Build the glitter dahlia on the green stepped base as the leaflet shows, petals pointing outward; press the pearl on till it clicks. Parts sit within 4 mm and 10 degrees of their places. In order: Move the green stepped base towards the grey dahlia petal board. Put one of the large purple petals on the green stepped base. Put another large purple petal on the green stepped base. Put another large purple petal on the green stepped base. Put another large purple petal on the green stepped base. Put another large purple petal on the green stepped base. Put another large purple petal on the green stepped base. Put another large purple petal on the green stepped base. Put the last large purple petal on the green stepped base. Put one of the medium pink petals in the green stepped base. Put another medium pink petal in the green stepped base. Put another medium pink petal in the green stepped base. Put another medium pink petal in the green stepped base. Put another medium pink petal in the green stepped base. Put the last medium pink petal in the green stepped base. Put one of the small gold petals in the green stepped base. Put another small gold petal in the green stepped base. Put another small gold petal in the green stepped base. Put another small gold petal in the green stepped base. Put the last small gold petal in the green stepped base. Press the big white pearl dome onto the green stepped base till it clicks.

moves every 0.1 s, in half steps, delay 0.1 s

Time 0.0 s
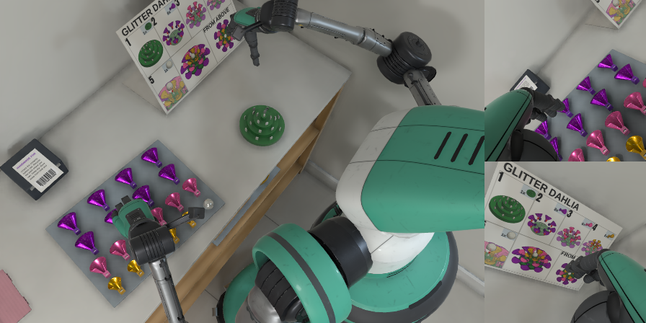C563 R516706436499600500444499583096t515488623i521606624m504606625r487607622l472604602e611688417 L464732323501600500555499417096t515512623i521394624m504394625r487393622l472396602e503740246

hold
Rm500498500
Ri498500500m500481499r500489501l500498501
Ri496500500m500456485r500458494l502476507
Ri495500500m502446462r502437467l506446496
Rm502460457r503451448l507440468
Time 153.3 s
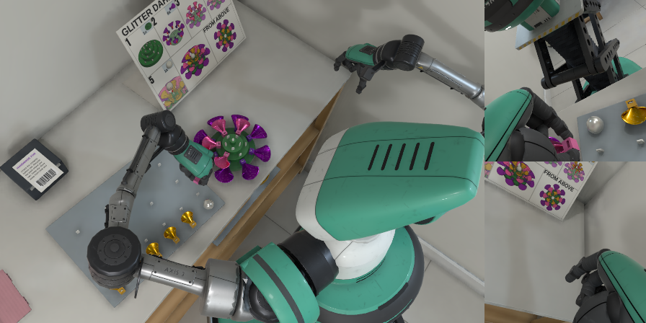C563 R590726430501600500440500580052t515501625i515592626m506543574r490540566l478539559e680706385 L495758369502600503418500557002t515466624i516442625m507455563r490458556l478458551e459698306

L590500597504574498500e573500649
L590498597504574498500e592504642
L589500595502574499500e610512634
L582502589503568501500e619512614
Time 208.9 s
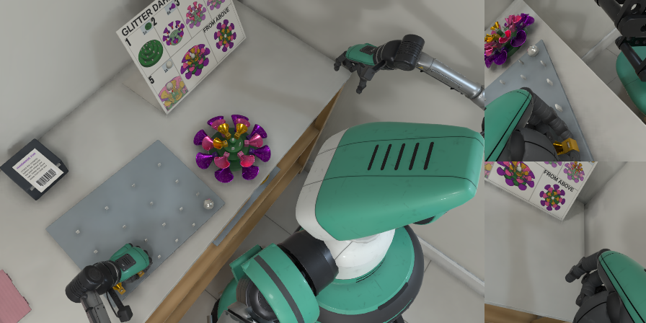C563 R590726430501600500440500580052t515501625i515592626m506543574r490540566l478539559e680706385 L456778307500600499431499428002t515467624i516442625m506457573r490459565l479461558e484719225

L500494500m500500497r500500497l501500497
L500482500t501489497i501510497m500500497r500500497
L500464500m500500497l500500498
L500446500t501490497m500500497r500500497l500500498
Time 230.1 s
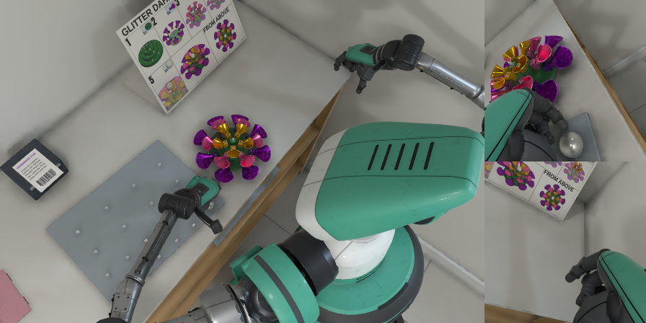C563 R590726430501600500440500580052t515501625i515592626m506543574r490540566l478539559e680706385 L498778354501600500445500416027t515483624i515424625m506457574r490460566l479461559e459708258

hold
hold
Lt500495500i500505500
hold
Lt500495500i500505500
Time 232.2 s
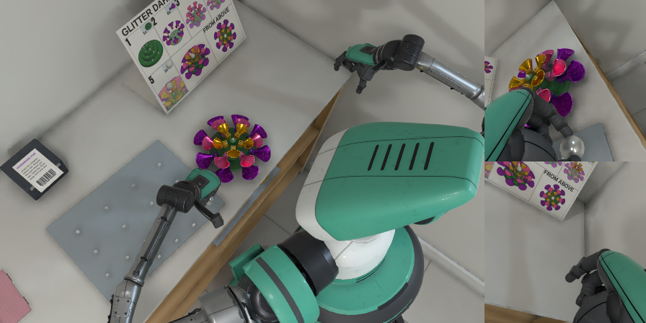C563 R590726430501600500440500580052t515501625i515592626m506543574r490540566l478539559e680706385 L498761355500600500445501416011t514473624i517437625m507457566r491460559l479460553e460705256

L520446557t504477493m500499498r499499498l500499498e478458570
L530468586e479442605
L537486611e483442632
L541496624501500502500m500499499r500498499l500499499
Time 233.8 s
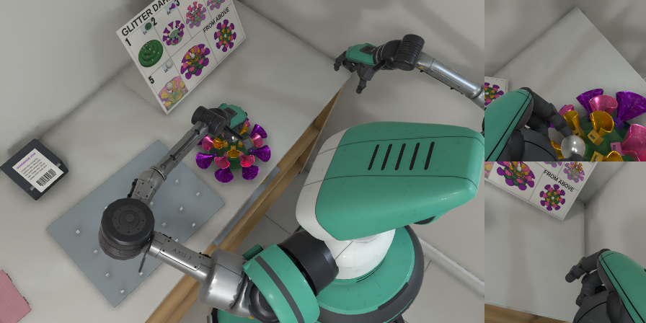C563 R590726430501600500440500580052t515501625i515592626m506543574r490540566l478539559e680706385 L514760401500600500445500416012t516473624i517437626m507455563r490457556l478459551e461692309

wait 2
L500504504
L501506506
L501508506
L501508506
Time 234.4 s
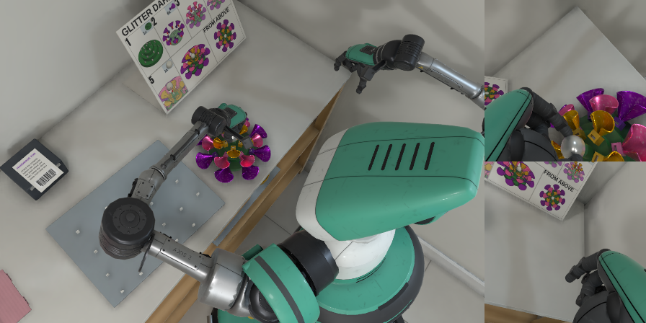C563 R590726431501600500440500580052t515501625i515592626m506543574r490540566l478539559e680706385 L514760402500600500445500416012t516473624i517437626m507455563r490457556l478459551e461693310

L502510504
L500510500
L499514498
L499518498
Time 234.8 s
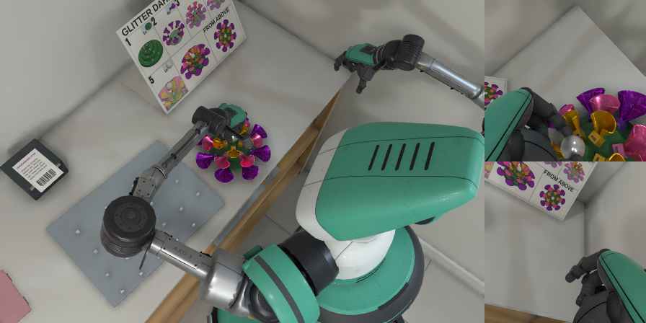C563 R590726430501600500440500580052t515501625i515592626m506543574r490540566l478539559e680706385 L514762402500600500445500416012t516473624i517437626m507455563r490457556l478459551e461694311

L499522498
L499526498
L499530498t501478493i502523491
L499532498
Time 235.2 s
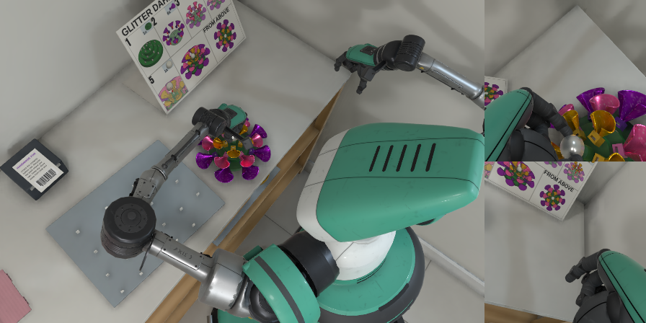C563 R590726430501600500440500580052t515501625i515592626m506543574r490540566l478539559e680706385 L514762403500600501445501416013t516473624i517437625m507455563r490457556l478459551e461694311

L499532498
hold
hold
L496542497496502500500t503481495i503517494e501508506
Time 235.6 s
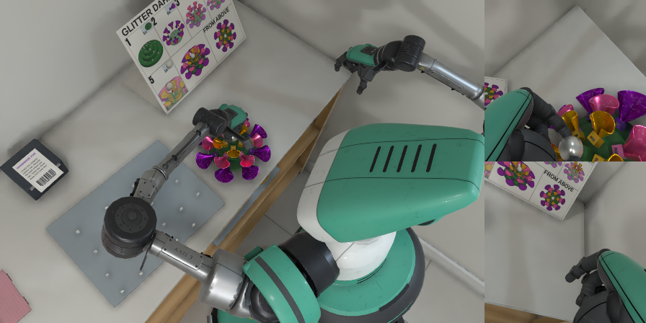C563 R590726430501600500440500580052t515501625i515592626m506543574r490540566l478539559e680706385 L515763403500600501445500416013t514474624i515437625m507455563r490457556l478459551e461695311

L495536498t502484497i502514496
Lt501486497i501510497
L497520499t501487498i501508498
L496516500t501488498i501507499
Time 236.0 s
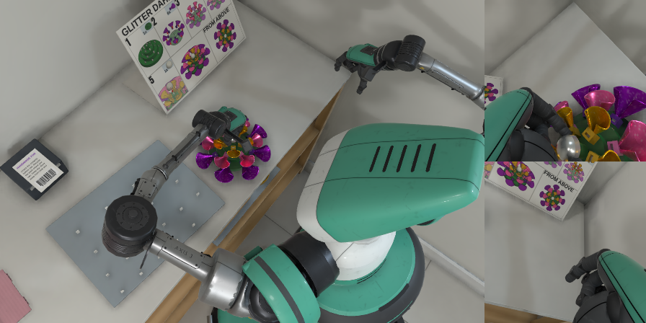C563 R590726430501600500440500580052t515501625i515592626m506543574r490540566l478539559e681706385 L515765402500600500444500417015t514476624i516439624m507455563r490457556l478459551e461695312

L496512500t501489498i501506499
Lt501490498
Li500505499r500500501l500500501
Lt500491499m500500501
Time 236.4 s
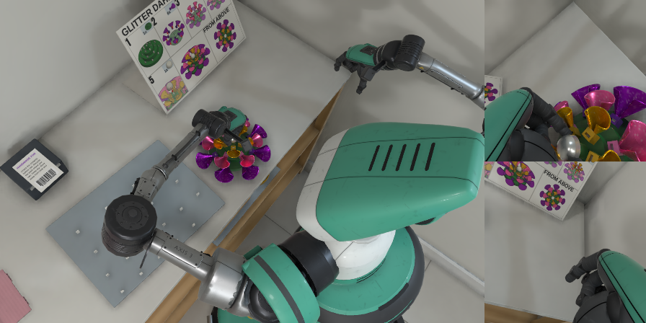C563 R590726430501600500440500580052t515501625i515592626m506543574r490540566l478539559e680706385 L514765402500600500444499417015t515477624i516438625m507455563r490457556l478459551e461695312

hold
Lm500501502r500500501l501500501
Lt500492499i501505499
L496510500r500501501
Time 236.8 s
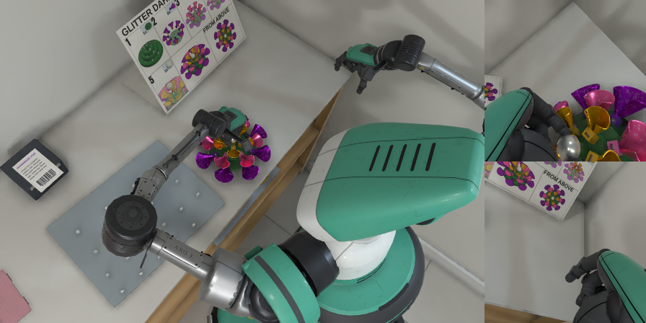C563 R590726430501600500440500580052t515501625i515592626m506543574r490540566l478539559e680706385 L514765402500600499444499417015t515477625i515438625m507456564r490457557l478459552e461695312

L496508500m500500501l500501501
L496504500
L495496503
L495490503
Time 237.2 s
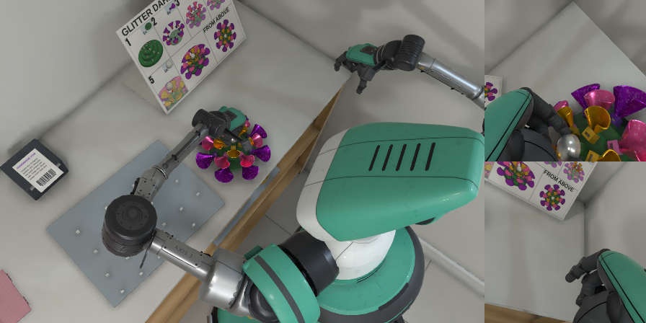C563 R590726430501600500440500580052t515501625i515592626m506543574r490540566l478539559e680706385 L514765402500600499444499417015t515476625i516437625m507456565r490458558l478460553e461695312

L495484503
L498480501
L500480500
L502484499
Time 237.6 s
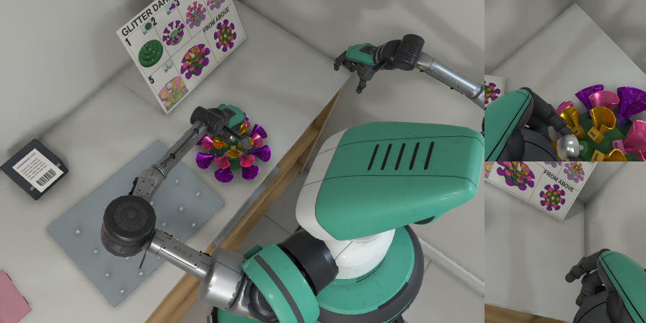C563 R590726431501600500440500580052t515501625i515592626m506543574r490540566l478539559e680706385 L514762403500600499444499417015t514476625i516436626m507456565r490458558l478460553e461694311

hold
L500496500
hold
hold
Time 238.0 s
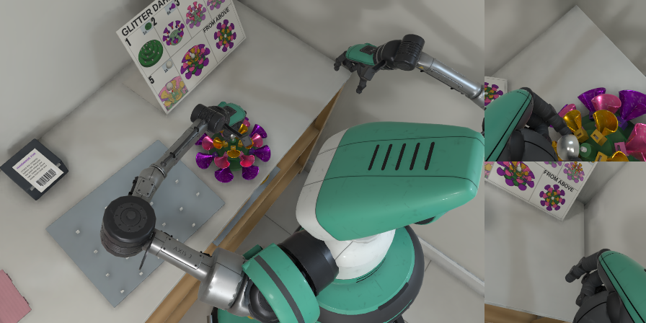C563 R590726431501600500440500580052t515501625i515592626m506543574r490540566l478539559e680706385 L514760403500600499444499417015t514476625i516436626m507456565r490458558l478460553e461693311

L499494498
L501488497
L499480494
L496476482
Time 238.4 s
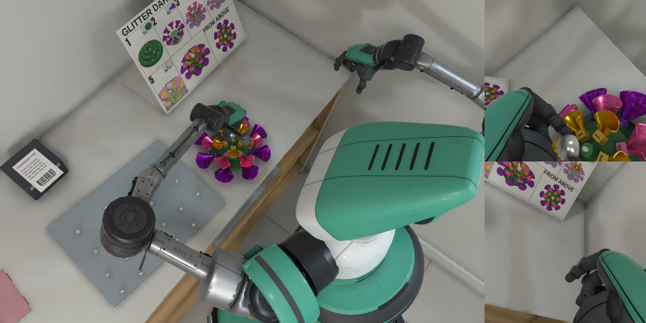C563 R590726430501600500440500580052t515501625i515592626m506543574r490540566l478539559e680706385 L514758402500600499444499417015t514476625i516436626m507456565r490458558l478460553e461693310

L487476458e488486457
L475480430e481488427
L466488401
L461496381
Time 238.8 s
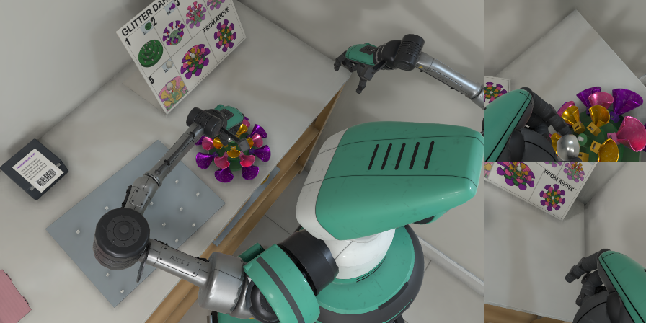C563 R590726431501600500440500580052t515501625i515592626m506543574r490540566l478539559e680706385 L510754392500600500444499417015t514476625i516436626m507456565r490458558l478460553e457691295

L459500371
L460502373
L465512388
L470526410497500499500
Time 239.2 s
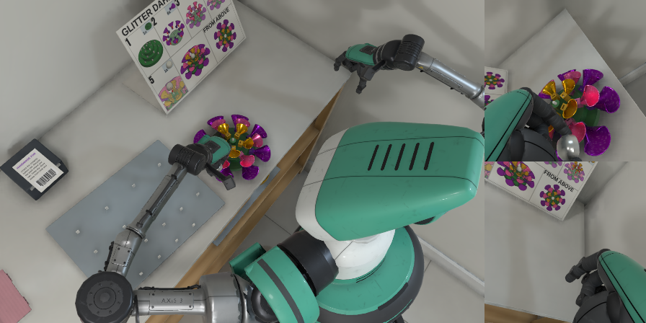C563 R590726430501600500440500580052t515501625i515592626m506543574r490540566l478539559e680706385 L502754367500600500445500417015t514476625i516436626m507456565r490458558l478460553e457700266

L481546442
L490560469
L497568488
L498566496e496504506
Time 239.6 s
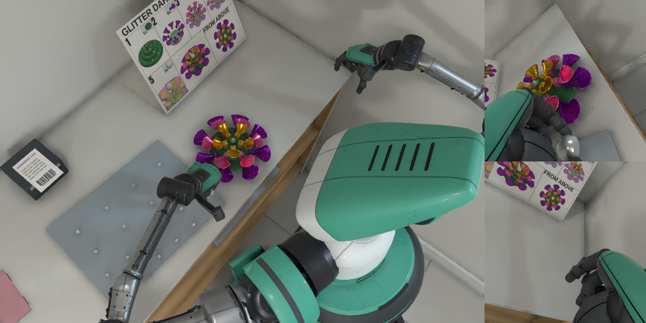C563 R590726430501600500440500580052t515501625i515592626m506543574r490540566l478539559e680706385 L498764356500600500445500417014t514476625i516436626m507456565r490458558l478460553e459706257

L500552500
L500536500
L501528497
L499524498
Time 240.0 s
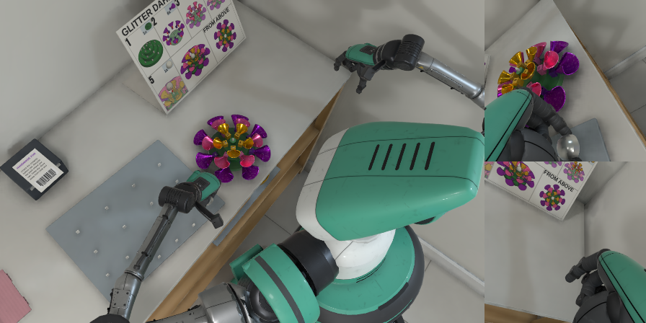C563 R590726430501600500440500580052t515501625i515592626m506543574r490540566l478539559e680706385 L498774356500600499445499417014t514476625i516436626m507456565r490458558l478460553e458706259

L500520500
L500514500
L500510500
L500508500
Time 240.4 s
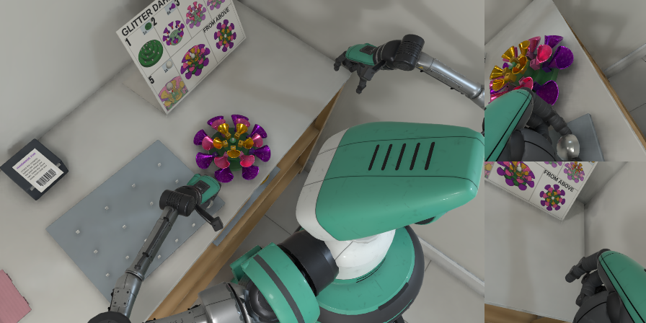C563 R590726430501600500440500580052t515501625i515592626m506543574r490540566l478539559e681706385 L498778356500600499445499417014t514476625i516436626m507456565r490458558l478460553e458707260

hold
L500502500
hold
hold
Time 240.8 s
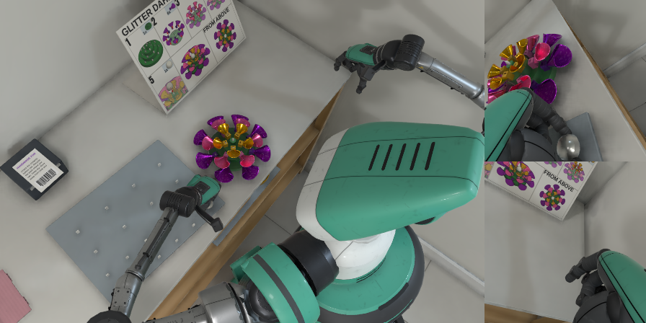C563 R590726430501600500440500580052t515501625i515592626m506543574r490540566l478539559e681706385 L498779356500600499445499417014t514476625i516436626m507456565r490458558l478460553e458707260

hold
Lt500497499i500503499
Lt500501500i500501500
Li500499500
Lt500501500i500498500
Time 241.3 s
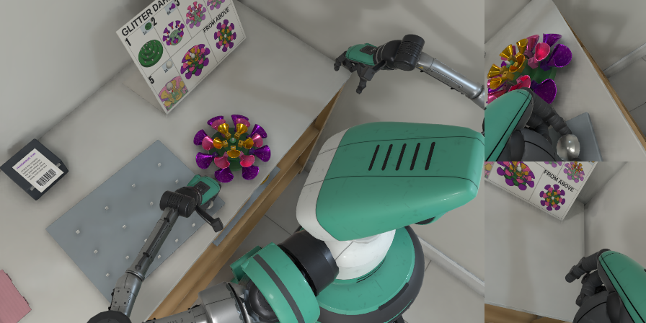C563 R590726430501600500440500580052t515501625i515592626m506543574r490540566l478539559e681706385 L498779356500600499445499417016t514477625i515436626m507456565r490458558l478460553e458707260

Lt500502500i500497500
Lt500503500i500497500
Lt501506500i500489500m500500502r500500502l500500502
Lt501503500i500488500r500500504l500501504
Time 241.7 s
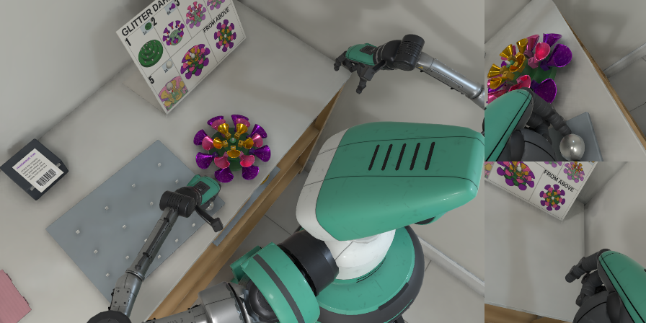C563 R590726430501600500440500580052t515501625i515592626m506543574r490540566l478539559e681706385 L498779356500600499445499417020t514480625i516433625m507456566r490458558l478460553e458707260

Lt500501500i499489500m500500506
Li499494499m500500506r500500503l501501504
L500500500t500499499m499500505
Lt500497500m499500503r500501504l501500502
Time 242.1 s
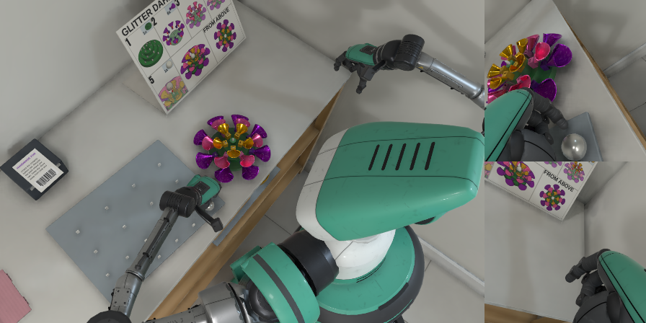C563 R590726430501600500440500580052t515501625i515592626m506543574r490540566l478539559e681706385 L498779356500600499445499417028t515482625i515421625m507456572r490458563l479461558e458707260

Lt501491499i501508500m500500501r500501502
Lt501483497i502518498m500500497r500501499l500499498
Lt502475493i503526495r500500497l500500497
L499500498t499508501i499497501m500500501r500500501l500500501
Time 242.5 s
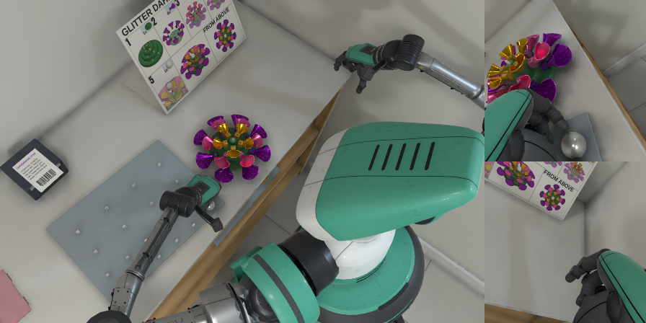C563 R590726430501600500440500580052t515501625i515592626m506543574r490540566l478539559e681706385 L498779356500600499445499417012t516471623i516431624m506456572r490459564l479460558e458707260

L500500496t499512502i499493502m500500502l500500502
L501500493503500501500t499514501i499492501m500500502l500500502
L501500493t500506500m500500502
Lt501500500i499496500m500500501
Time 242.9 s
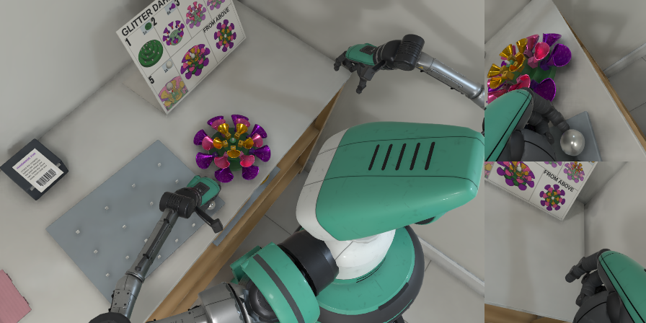C563 R590726430501600500440500580052t515501625i515592626m506543574r490540566l478539559e680706385 L498779355500600500445500417027t515483624i515425626m506456573r490459566l479461559e459708259

L501500497i500499500
Lt500498500i500501500
Lt500498500i500502500
Li500502500
Lt500498500i500502500
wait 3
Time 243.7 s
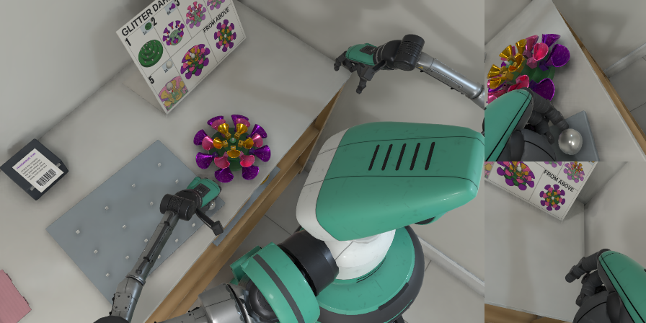C563 R590726430501600500440500580052t515501625i515592626m506543574r490540566l478539559e681706385 L498779354500600500445500417024t515481624i515426625m506456574r490459566l479461559e459708258

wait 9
Li500501499
hold
Lt501499500
Li500500501
hold
hold
hold
hold
Lt500501500
hold
hold
Li500499499
Lt499500500
hold
hold
Lt499501500i500500501
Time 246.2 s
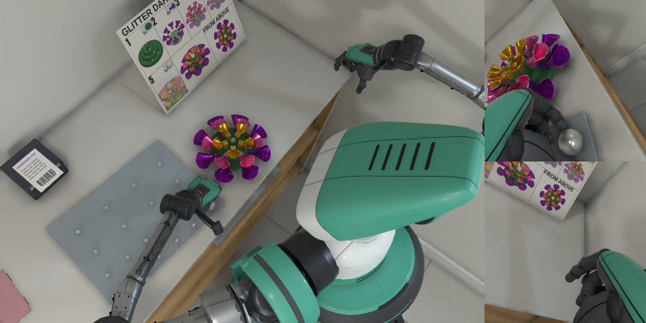C563 R590726430501600500440500580052t515501625i515592626m506543574r490540566l478539559e681706385 L498779354500600500445500417025t514481624i515425626m506456574r490459566l479461559e459708258

hold
hold
Li500501500
hold
Lt501500500
hold
hold
hold
Li499501499
hold
Lt500499500
hold
Li500500501
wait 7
Lt500501500i501500499
L500494500
L500478500
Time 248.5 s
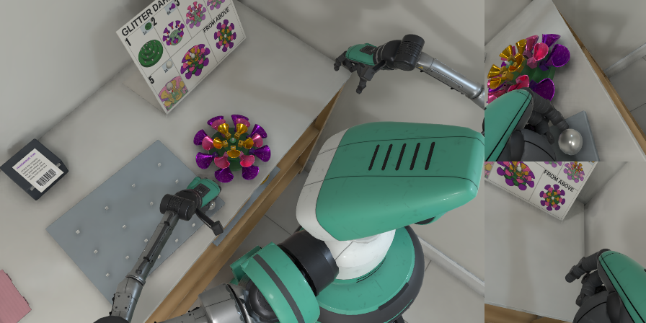C563 R590726430501600500440500580052t515501625i515592626m506543574r490540566l478539559e681706385 L498779354500600500445500417024t515481624i516426625m506456574r490459566l479461559e459708258

L500456500i500499500
L500434500
L502422504
L504416509
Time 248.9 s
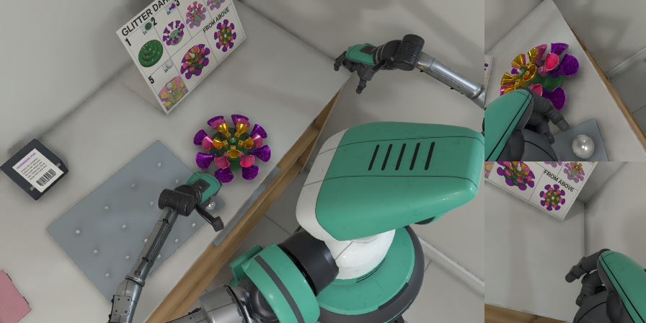C563 R590726430501600500440500580052t515501625i515592626m506543574r490540566l478539559e681706385 L498766355499600501445500417025t515481624i516425625m506456574r490459566l479461559e460706256

L509426529
L519444558499502498500e479456568
L528466586e476448607
L535484610e484448634
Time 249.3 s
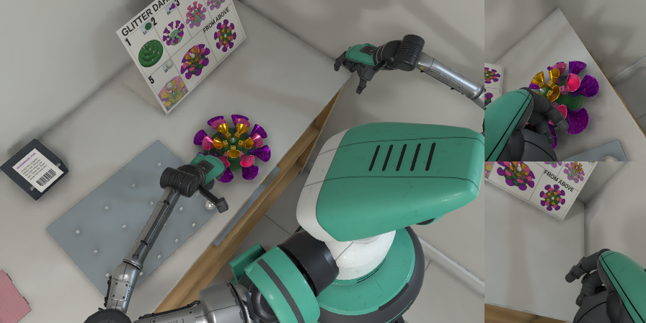C563 R590726430501600500440500580052t515501625i515592626m506543574r490540566l478539559e681706385 L502754365500600500444500417025t515481624i516425625m506456574r490459566l479461559e457698268

L541498622e494460645
L543500628e507466645
L541502618e521476627
L535504601
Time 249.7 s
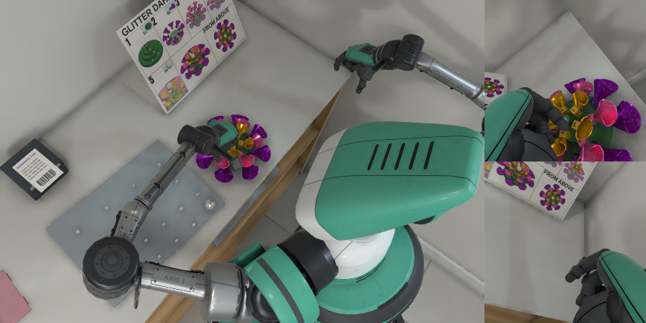C563 R590726431501600500440500580052t515501625i515592626m506543574r490540566l478539559e680706385 L510754390500600499444499417025t515481624i516425625m506456574r490459566l479461559e458691297

L525510572
L513514542
L504518518
L500520504
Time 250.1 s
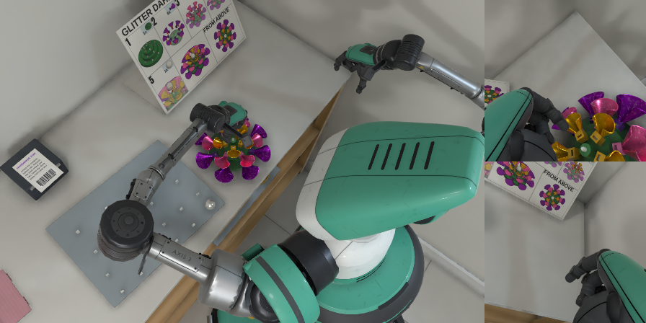C563 R590726431501600500440500580052t515501625i515592626m506543574r490540566l478539559e680706385 L514757401500600500444500417025t515481624i516425625m506456574r490459566l479461559e461692308

L500518500
L500512500
L500506500
hold
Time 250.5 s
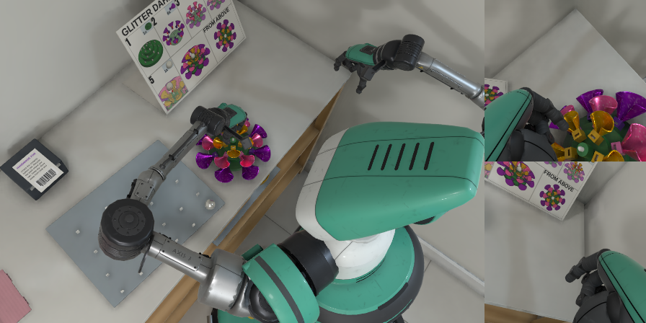C563 R590726431501600500440500580052t515501625i515592626m506543574r490540566l478539559e680706385 L514759401500600500444500417025t515481624i516425625m506456574r490459566l479461559e461693309

hold
hold
hold
L500500500
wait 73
Lt500501500i499499501
L500494500t500503500i499497501
L499490498i500498500
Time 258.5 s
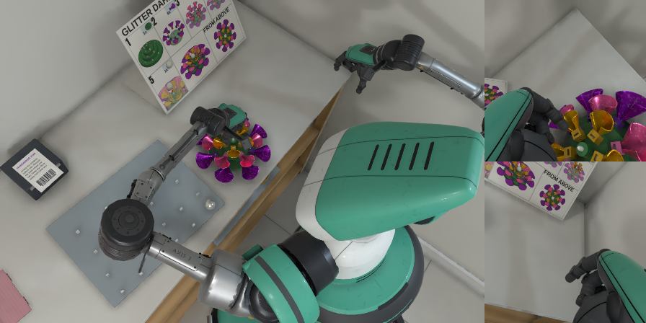C563 R590726430501600500440500580052t515501625i515592626m506543574r490540566l478539559e680706385 L514759401500600500444500417027t515482624i515424626m506456574r490459566l479461559e461693309

L497484493
L494482483
L487482458
L480488430e482494429
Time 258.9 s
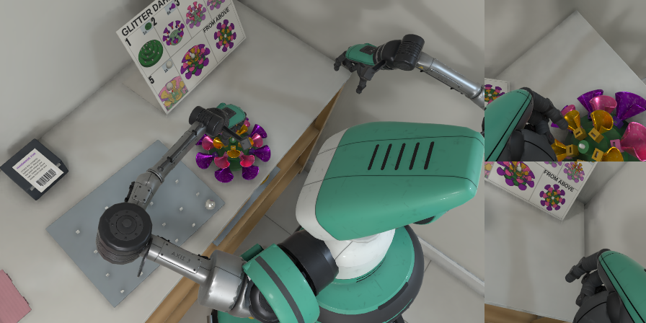C563 R590726431501600500440500580052t515501625i515592626m506543574r490540566l478539559e680706385 L513756397500600500444501417029t515484624i515423625m506456574r490459566l479461559e459692304

L468492400e478502398
L464496382e480516374
L461500372e489532361
L460502375e503540357
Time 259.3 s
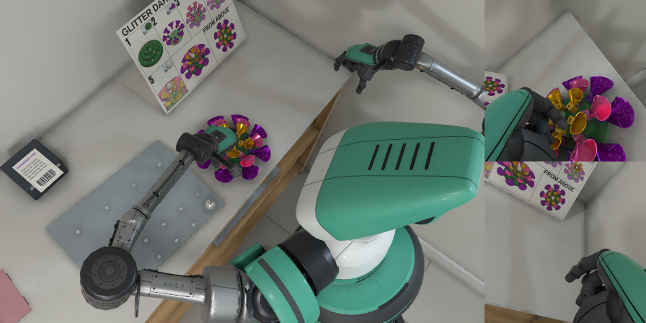C563 R590726430501600500440500580052t515501625i515592626m506543574r490540566l478539559e681706385 L505755375500600501444501417029t515484624i515423625m506456574r490459566l479461559e456695279

L465510390
L473520411
L483532442
L490542469496500502500
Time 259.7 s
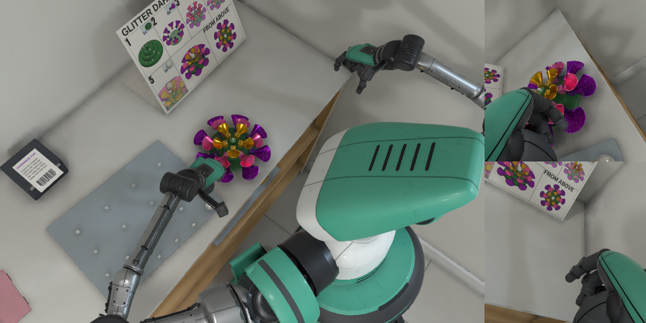C563 R590726430501600500440500580052t515501625i515592626m506543574r490540566l478539559e681706385 L500759356500600501444501417029t515484624i515423625m506456574r490459566l479461559e460704257

L498546490
L499546498
L500536500
L499526498
